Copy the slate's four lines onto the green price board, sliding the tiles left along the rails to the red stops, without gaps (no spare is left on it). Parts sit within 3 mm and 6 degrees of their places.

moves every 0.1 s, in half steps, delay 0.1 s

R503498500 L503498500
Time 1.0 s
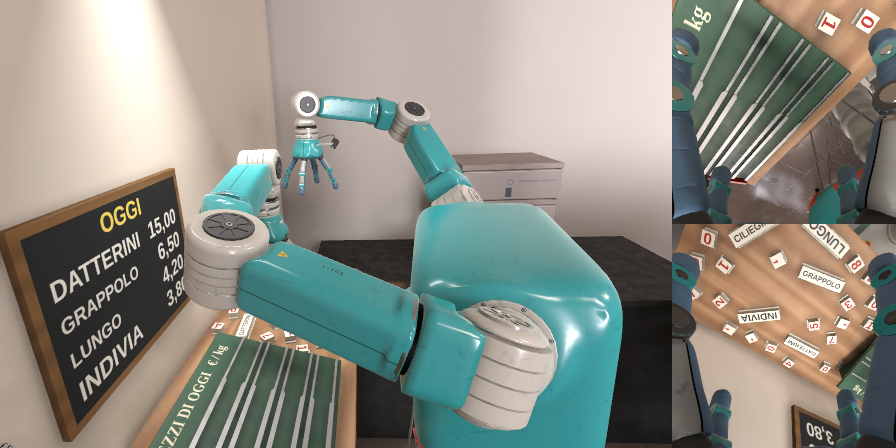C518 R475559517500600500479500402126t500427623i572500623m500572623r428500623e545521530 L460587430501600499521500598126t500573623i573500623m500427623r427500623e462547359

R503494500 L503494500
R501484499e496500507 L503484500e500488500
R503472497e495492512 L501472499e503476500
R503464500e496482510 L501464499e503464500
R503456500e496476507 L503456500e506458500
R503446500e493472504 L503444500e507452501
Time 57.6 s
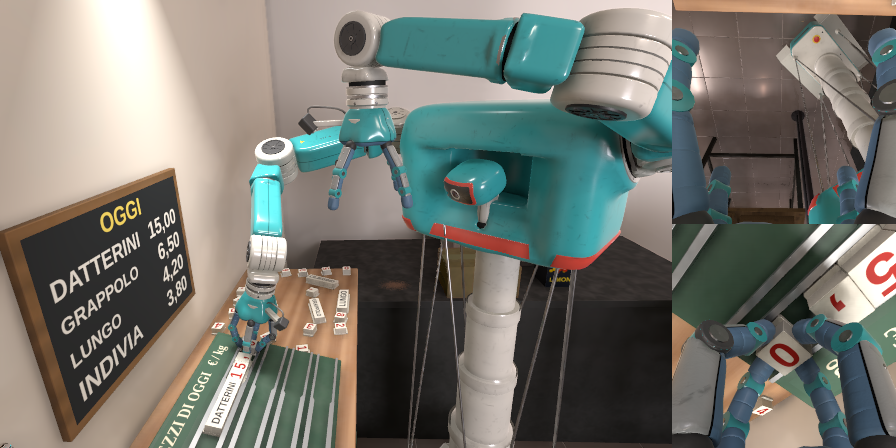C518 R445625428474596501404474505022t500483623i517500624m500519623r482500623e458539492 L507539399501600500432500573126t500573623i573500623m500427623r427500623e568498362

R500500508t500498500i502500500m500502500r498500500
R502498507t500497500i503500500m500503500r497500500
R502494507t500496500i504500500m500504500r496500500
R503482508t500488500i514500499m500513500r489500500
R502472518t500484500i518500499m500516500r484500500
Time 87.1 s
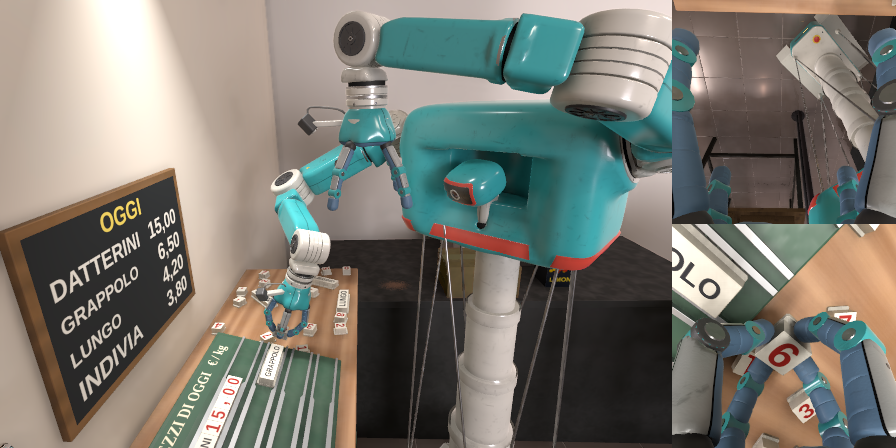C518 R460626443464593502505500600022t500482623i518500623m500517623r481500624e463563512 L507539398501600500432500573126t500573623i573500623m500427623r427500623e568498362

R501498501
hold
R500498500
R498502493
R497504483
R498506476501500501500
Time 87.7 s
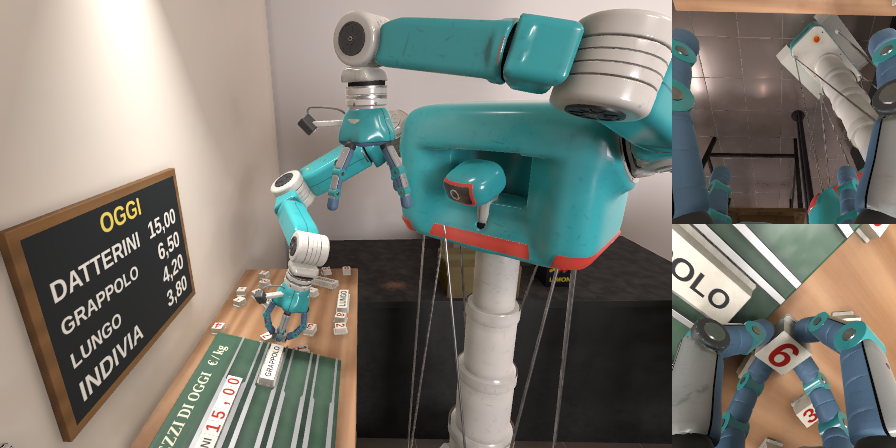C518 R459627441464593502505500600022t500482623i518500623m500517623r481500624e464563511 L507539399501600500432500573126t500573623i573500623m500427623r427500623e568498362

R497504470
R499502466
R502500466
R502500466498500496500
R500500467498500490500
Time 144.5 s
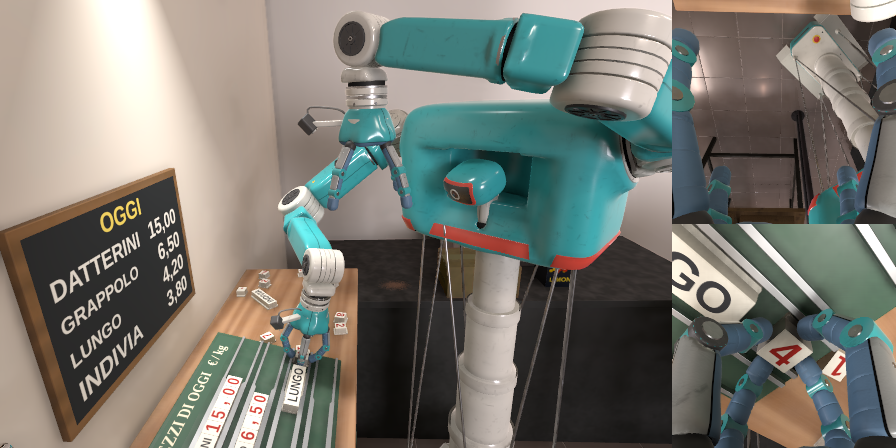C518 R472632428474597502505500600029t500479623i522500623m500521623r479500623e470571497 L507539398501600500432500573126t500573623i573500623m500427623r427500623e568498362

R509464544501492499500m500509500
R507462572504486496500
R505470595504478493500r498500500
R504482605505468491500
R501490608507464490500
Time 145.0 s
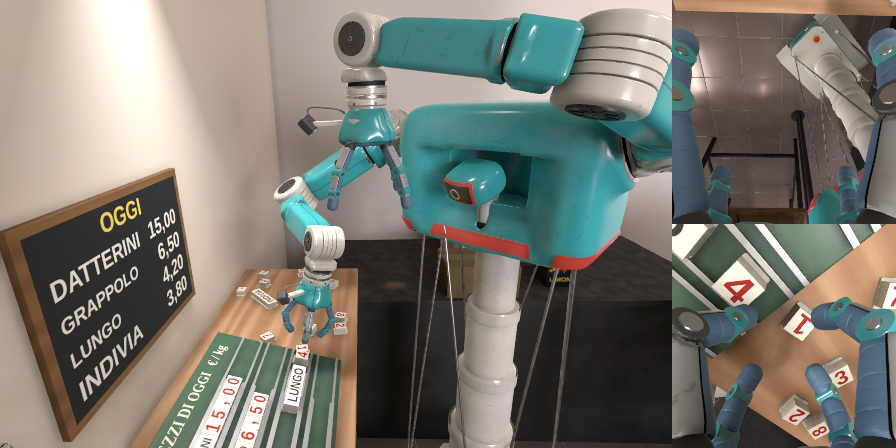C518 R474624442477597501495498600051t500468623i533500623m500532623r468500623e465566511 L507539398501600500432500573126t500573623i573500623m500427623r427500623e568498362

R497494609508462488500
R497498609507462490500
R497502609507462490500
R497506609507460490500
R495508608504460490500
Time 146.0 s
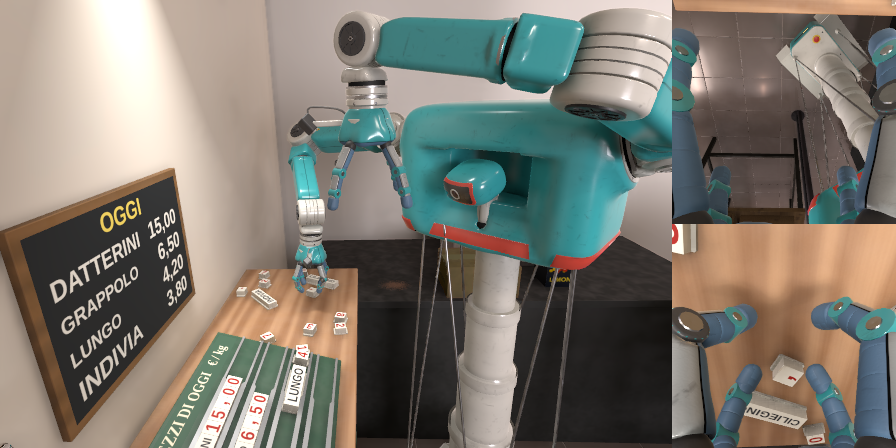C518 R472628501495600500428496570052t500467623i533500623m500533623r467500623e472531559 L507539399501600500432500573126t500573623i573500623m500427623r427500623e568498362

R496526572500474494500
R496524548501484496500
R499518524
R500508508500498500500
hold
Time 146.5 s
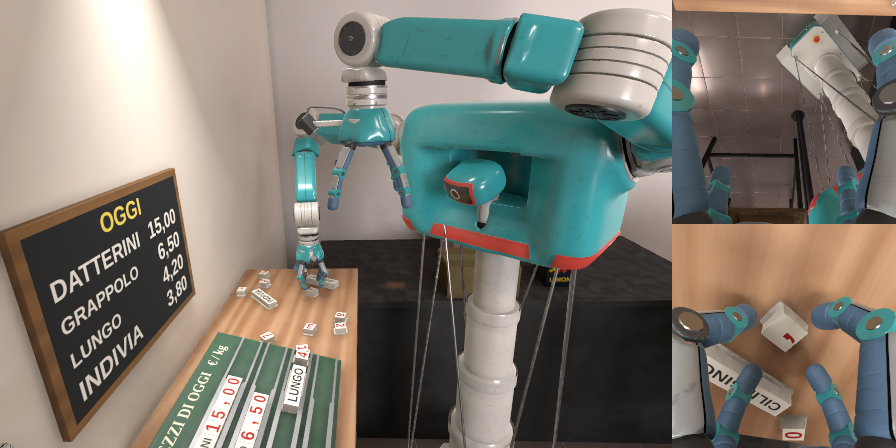C518 R471635518500600500416500554052t500467623i533500623m500533623r467500623e475525564 L507539399501600500432500573126t500573623i573500623m500427623r427500623e568498362

R501498501
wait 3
R501498499
hold
R501498499
hold
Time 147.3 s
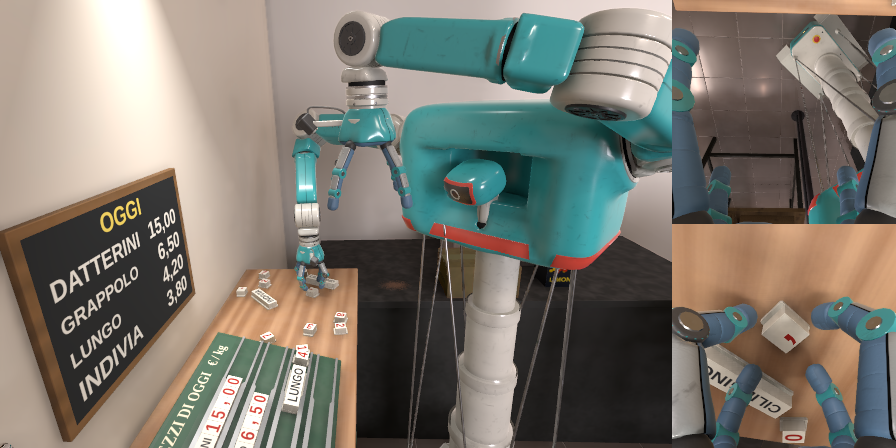C518 R471635518500600500416500554052t500467623i533500623m500533623r467500623e475525564 L507539399501600500432500573126t500573623i573500623m500427623r427500623e568498362

hold
R500498500
R500506500t500508500i493500500m500492500r508500500
R500518503t500511500i489500500m500488500r512500500
R502526504t500511500m500488500r512500500
R500526503500498500500t500512500i489500500m500488500r512500500
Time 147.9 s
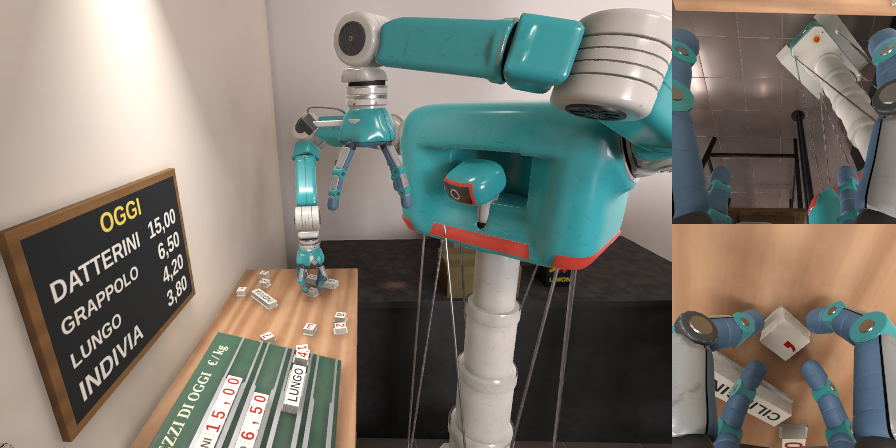C518 R471638518500600500416500554037t500475623i527500623m500526623r474500623e475527563 L507539398501600500432500573126t500573623i573500623m500427623r427500623e568498362

R501520501t500510500i489500500
Rt500505500i493500500
Rt500499500m500500499r500500499
Rt500504498i497500498m500494497r506500497
Rt500508496i492500496m500489495r511500495
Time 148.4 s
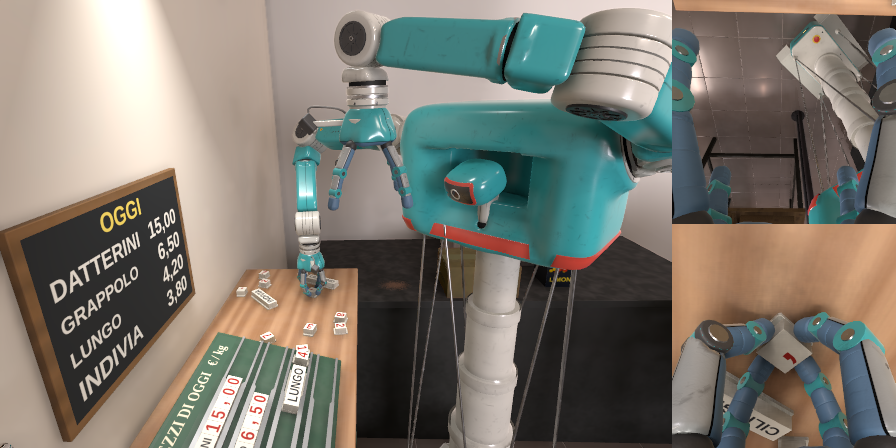C518 R471641518500600500415500553025t500482624i518500624m500520624r481500624e475531563 L507539398501600500432500573126t500573623i573500623m500427623r427500623e568498362

Rt500512495i487500493m500484493r515500493
Rt500511495m500485494
Ri488500494r514500494
hold
R500492500
R500482497
R499466486500502500500
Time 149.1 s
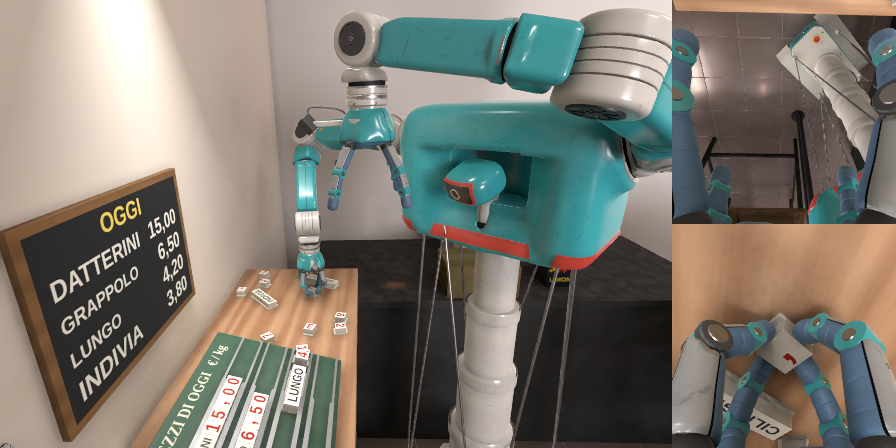C518 R471641518500600500415500553022t500483623i517500623m500519623r482500623e475531563 L507539399501600500432500573126t500573623i573500623m500427623r427500623e568498362

R503452470500506500500
R504452455500522503500
R505462442500542506500
R505472436499560510500
R506478432498574511500
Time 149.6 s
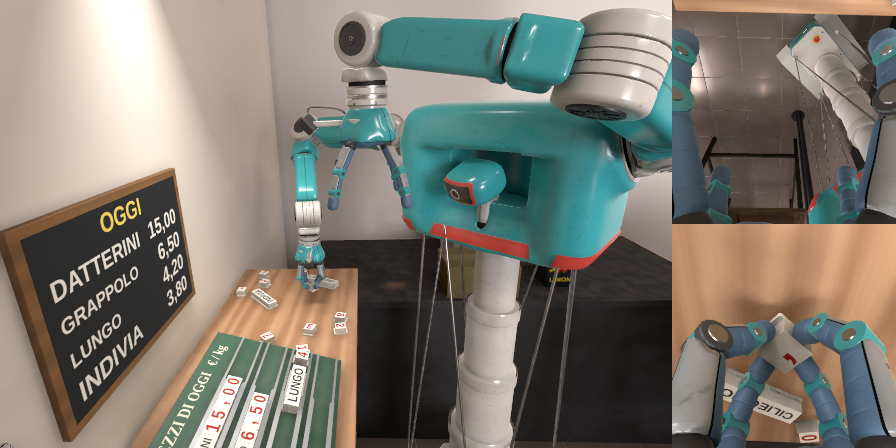C518 R472630507497600500430498571022t500483623i517500623m500519623r482500623e474528562 L507539399501600500432500573126t500573623i573500623m500427623r427500623e568498362

R507482430495580512500
R507488430493582510500e485560464
R505492430492582512500
R505494430491582513500
R506496429489582512500
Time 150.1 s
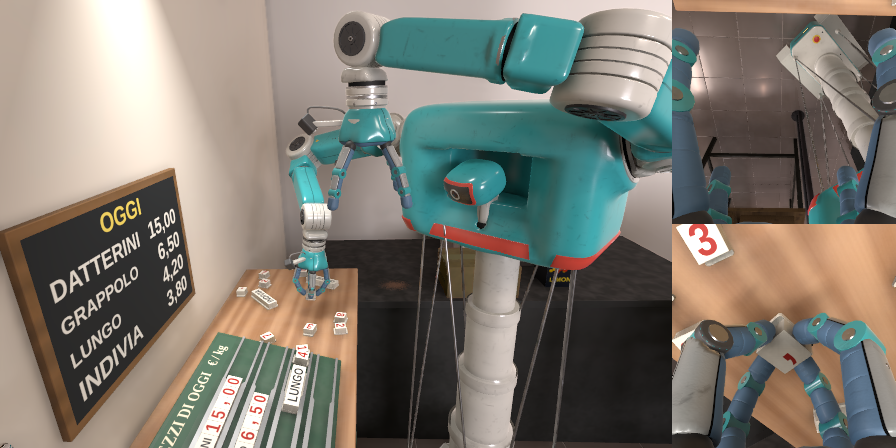C518 R473627487486599501497499600022t500483623i517500623m500519623r482500623e470543554 L507539398501600500432500573126t500573623i573500623m500427623r427500623e568498362

R506498429486582512500
R505498430485580513500
R505500430483580512500
R505502430481580512500
R505502430479580513500
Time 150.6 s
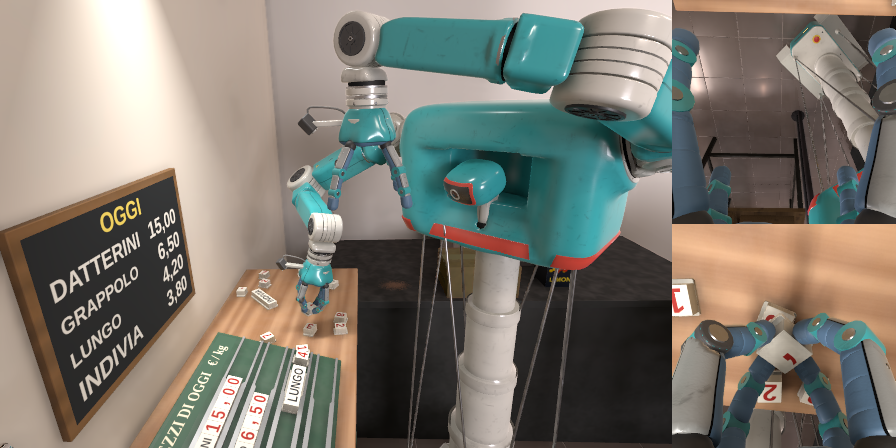C518 R474627468476597501566516573022t500483623i517500623m500519623r482500623e471565540 L507539398501600500432500573126t500573623i573500623m500427623r427500623e568498362

R505504430478578512500e513550427
R503504429478578512500e494520421
R502506431478570512500e487504420
R500506435481556509500e489498427
R501504446486538506500e491496439
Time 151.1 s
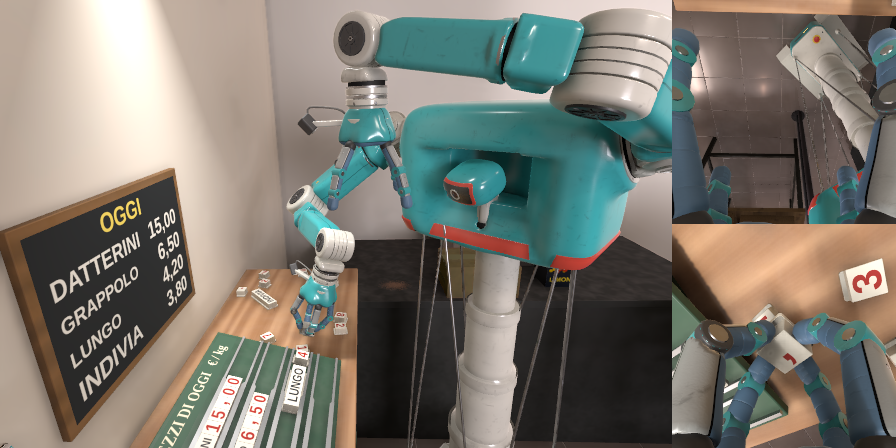C518 R474629449466594502593534510022t500483623i517500623m500519623r482500623e472576519 L507539398501600500432500573126t500573623i573500623m500427623r427500623e568498362

R500502465492520503500e494494459
R501500482e496494477
R501498493
hold
R501498501
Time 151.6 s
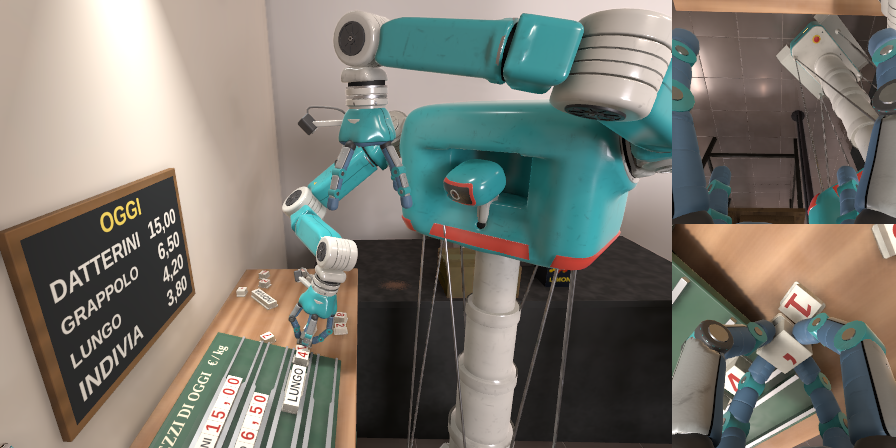C518 R474630441464593502593536495022t500483623i517500623m500519623r482500623e471574509 L507539398501600500432500573126t500573623i573500623m500427623r427500623e568498362

hold
hold
hold
R500498503
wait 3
R500498494
R498500485e494490480
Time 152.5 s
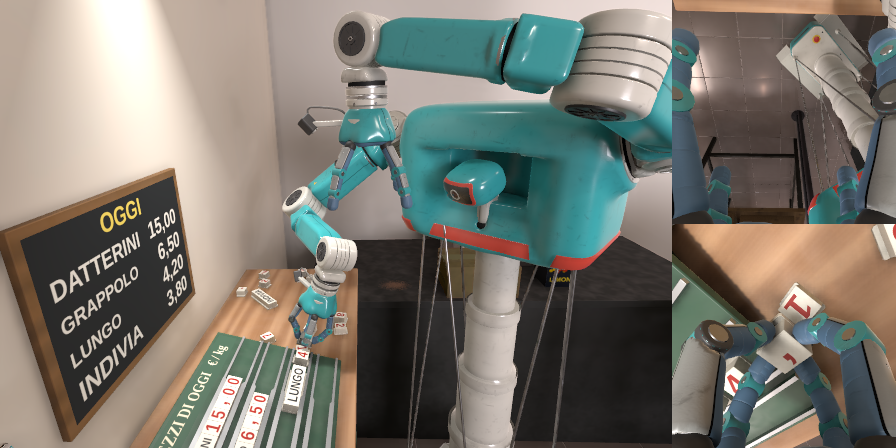C518 R473630442464593502593536496022t500483623i517500623m500519623r482500623e471574510 L507539398501600500432500573126t500573623i573500623m500427623r427500623e568498362

R496504475m499485494e489484471
R496504469m499485494e495490468
R500502467m499485493
R502500466m499485493
R500500467498500496500m499485493
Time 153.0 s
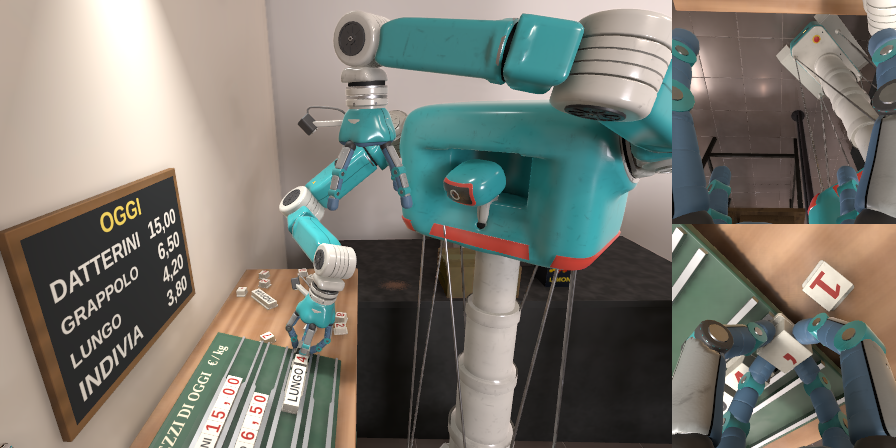C518 R473631434464593502593536496022t500483623i517500623m500519623r483500623e470573503 L507539398501600500432500573126t500573623i573500623m500427623r427500623e568498362

R499502469498500490500m499485493r513500494
R496500475499500486500m499485493
R494500480499500486500m499485493
R495502490500500492500m499485493
Rm499485493
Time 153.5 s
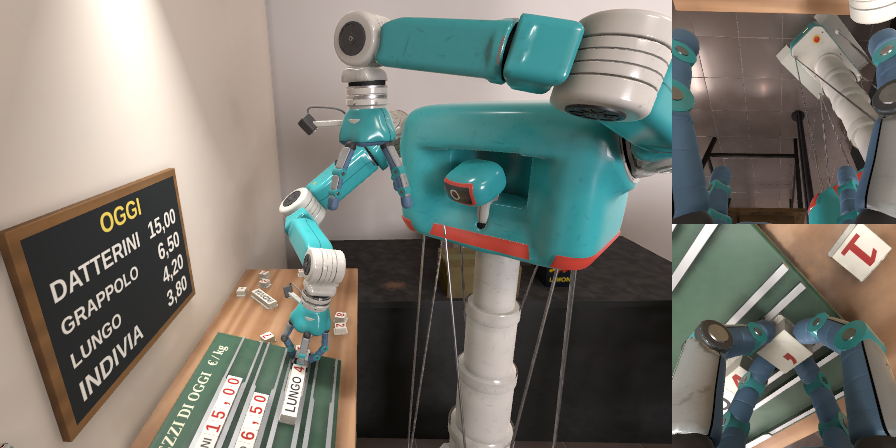C518 R472632427473596501596527495022t500483623i518500623m500519623r483500623e471572497 L507539398501600500432500573126t500573623i573500623m500427623r427500623e568498362

R501498501m499485493
Rm499485493
Rt500508497i491500496m499489495r510500496
R502498504t500503499i497500499m500496499r503500499
R502498507t500499500i501500500m500501500r499500500
R500498508t500498500i502500500m500502500r498500500
Rt500497500i503500500m500503500r497500500
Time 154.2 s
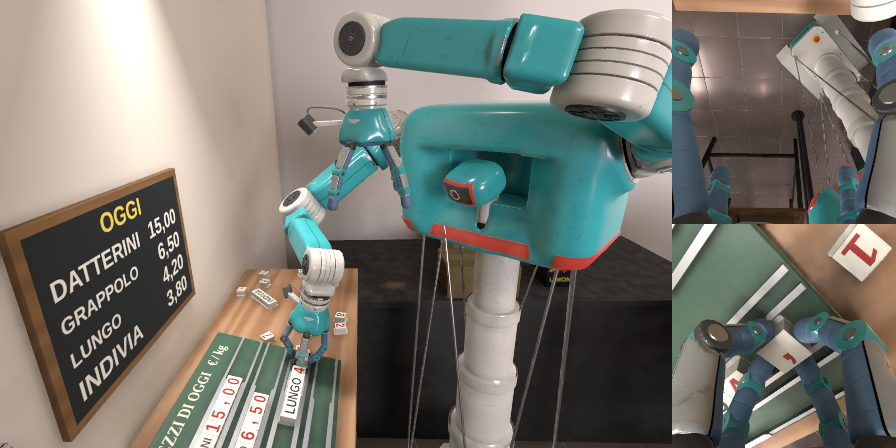C518 R472632427474596501596526495025t500482624i519500623m500520624r481500624e471572497 L507539398501600500432500573126t500573623i573500623m500427623r427500623e568499362

R502494504t500496500i504500500m500504500r496500500
R504488504t500488499i512500500m500511499r488500499
R504480507t500488499i512500500m500512499r488500499
R502470515t500490500r490500500
R493462543501494499500m500505500
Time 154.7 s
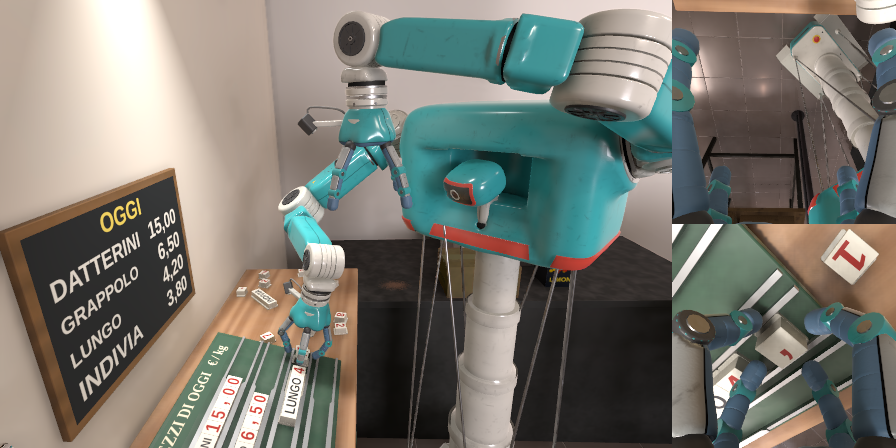C518 R472629429474596501596526495046t500470623i529500623m500530623r471500623e470572499 L507539398501600500432500573126t500573623i573500623m500427623r427500623e568499362

R484462570504488496500
R475468589505480494500
R470476600507472493500i501500500
R464486603507466493500
R461492603507464493500
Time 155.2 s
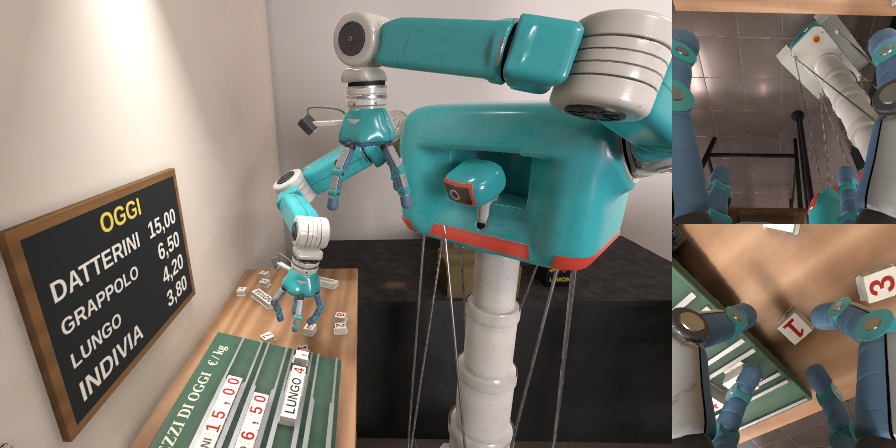C518 R466621450478598501597522514052t500467623i533500623m500533623r467500623e464563518 L507539398501600500432500573126t500573623i573500623m500427623r427500623e568499362

R461494603507466493500
R460496602507466493500
R460500602505464491500
R460504602505464491500
R458506601504466493500e519428562
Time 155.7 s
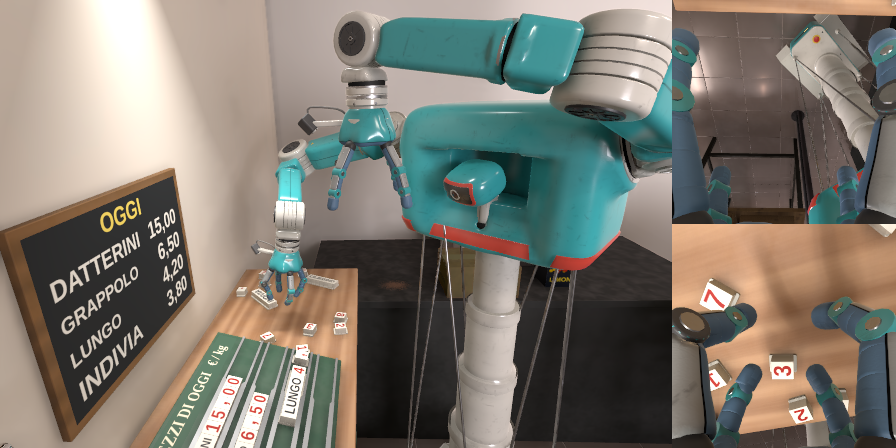C518 R455621478485599500588513546052t500467623i533500623m500533623r467500623e465546545 L507539398501600500432500573126t500573623i573500623m500427623r427500623e568499362

R458508601504466493500
R457508602504464493500
R458510601504464493500
R458514601504464493500
R458516601501462493500
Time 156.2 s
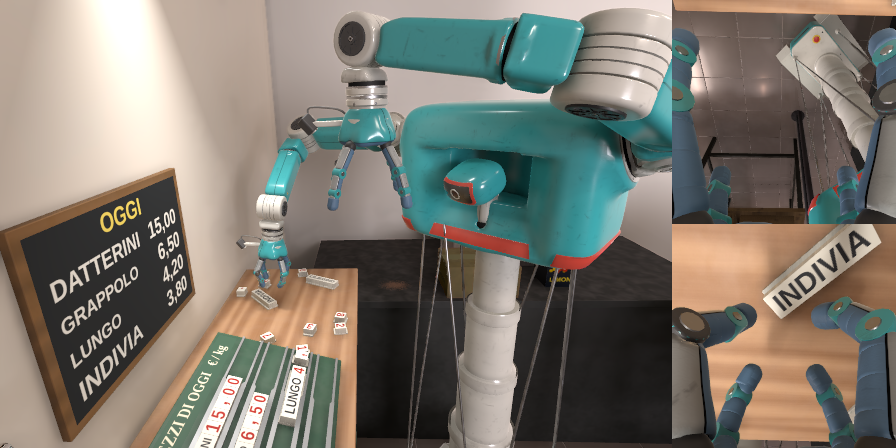C518 R444625506493600501569505573052t500467623i533500623m500533623r467500623e471529558 L507539399501600500432500573126t500573623i573500623m500427623r427500623e568498362

R458518601501462493500
R460522596501464493500
R464526586501470493500
R471528569501476496500
R483526544501484499500
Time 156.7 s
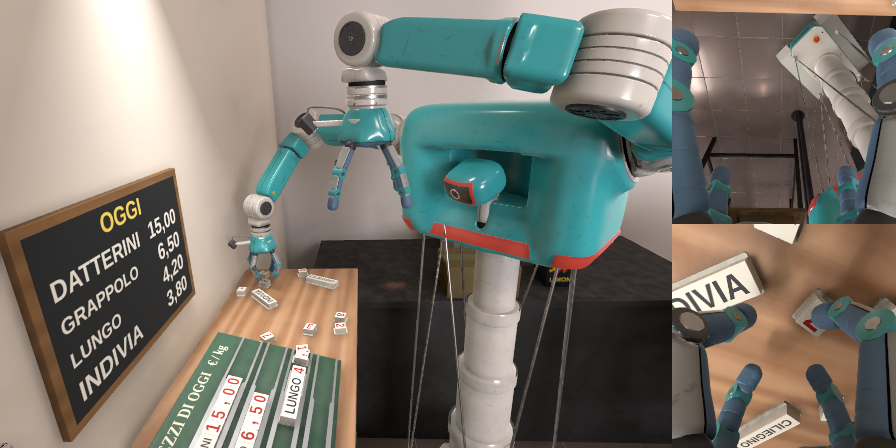C518 R433631531500600500544500590052t500467623i533500623m500533623r467500623e474526562 L507539399501600500432500573126t500573623i573500623m500427623r427500623e568498362

R492518523
R497510509500498500500
hold
hold
hold
hold
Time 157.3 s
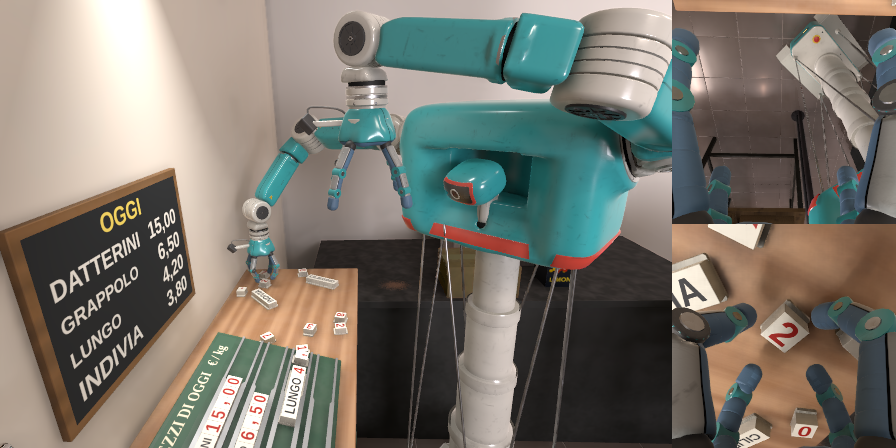C518 R431635535500600500539500592052t500467623i533500623m500533623r467500623e474530562 L507539398501600500432500573126t500573623i573500623m500427623r427500623e568498362

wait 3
R503510500t500509500i492500500m500492500r509500500
R501524501500498500500t500513500i488500500m500488500r512500500
R503528503t500513500i488500500m500488500r513500500
R503524503t500513500i488500500m500488500r513500500
R503514500t500506500i489500500m500489500r506500500
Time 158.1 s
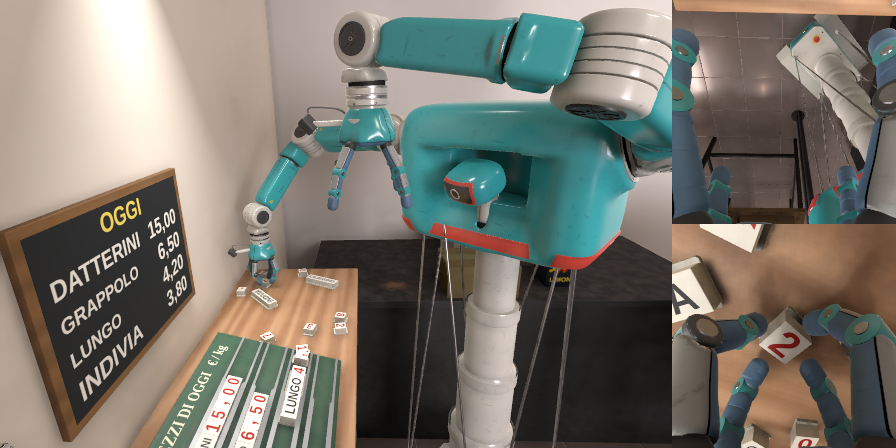C518 R431639535500600500538500592033t500478624i524500623m500524623r476500624e474533562 L507539399501600500432500573126t500573623i573500623m500427623r427500623e568498362

Rt500506500i495500500m500495500r506500500
Rt500503498i497500498m500497498r505500498
Rt500507496i492500495m500492495r510500495
Rt500510495i487500493m500486493r514500493
Rt500510495i486500493m500486493r514500493
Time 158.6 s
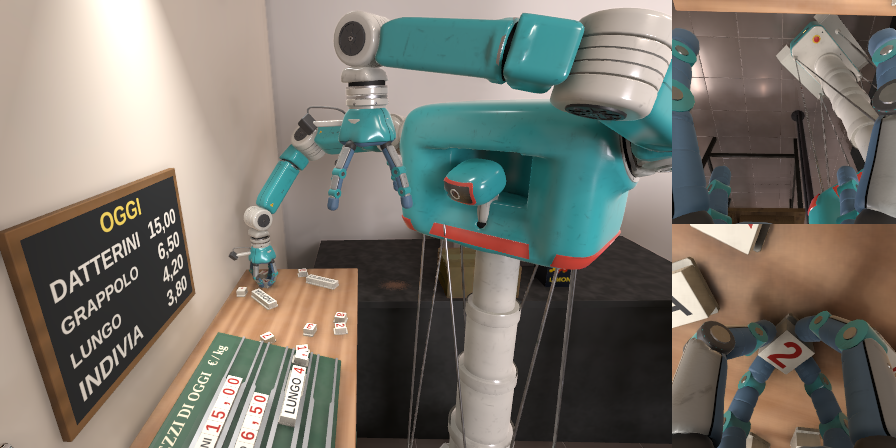C518 R432641535500600500538500592022t500484623i519500623m500519623r483500624e474535561 L507539399501600500432500573126t500573623i573500623m500427623r427500623e568498362

hold
Ri487500494
R501496501
R501484499
R504468493
R517452472
R532442448500498503500
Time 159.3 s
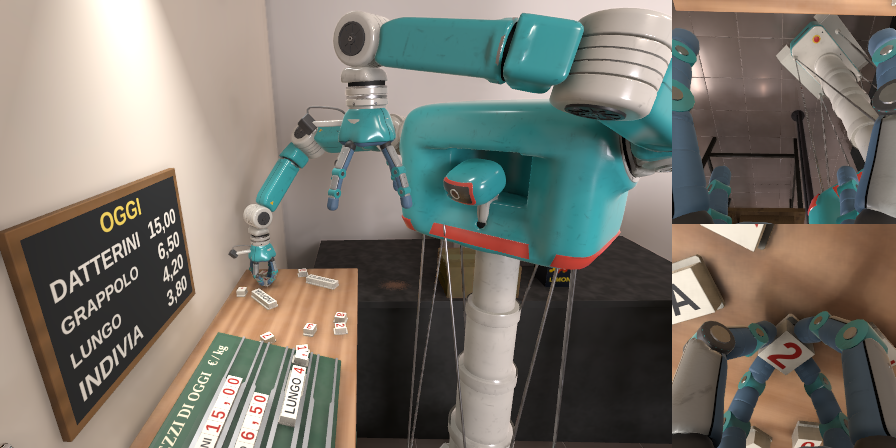C518 R432638535500600500538500592021t500484623i519500623m500519623r483500623e474532562 L507539399501600500432500573126t500573623i573500623m500427623r427500623e568498362

R544448429500494506500
R552462415500492508500
R556474407499490510500
R556482405500488511500
R556488405502488510500
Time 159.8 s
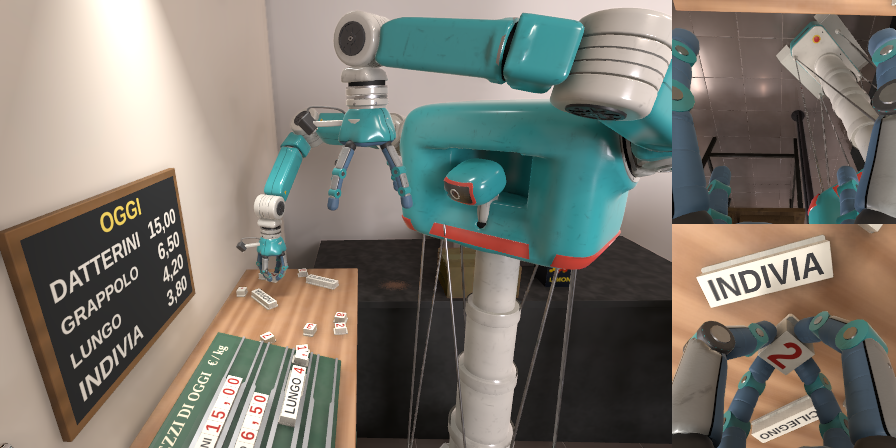C518 R444627515494600500532502595021t500484623i519500623m500519623r483500623e473525561 L507539399501600500432500573126t500573623i573500623m500427623r427500623e568498362

R553492405500490511500
R553496402502490513500e474558460
R553498402502488513500
R550500402503488511500
R549502403503490511500
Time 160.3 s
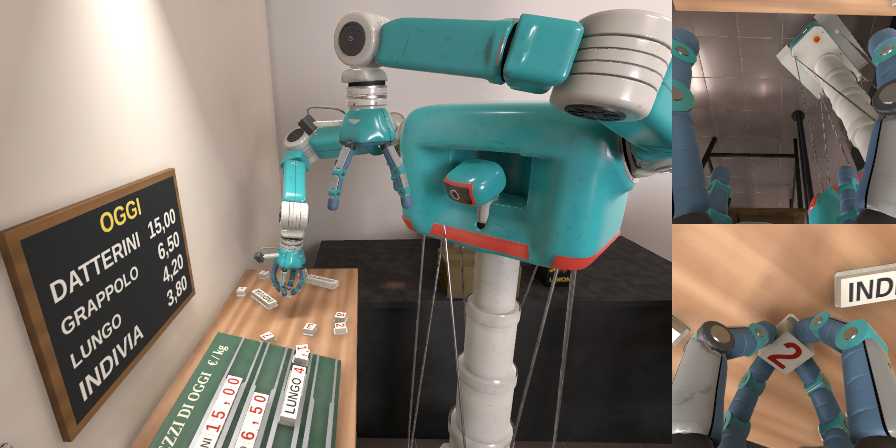C518 R458626488482598501521503598021t500484623i519500623m500519623r483500623e468539552 L507539399501600500432500573126t500573623i573500623m500427623r427500623e568499362

R549504401503490514500
R546506398503488514500
R540508398505488513500
R535508401503490511500
R528508408503490511500
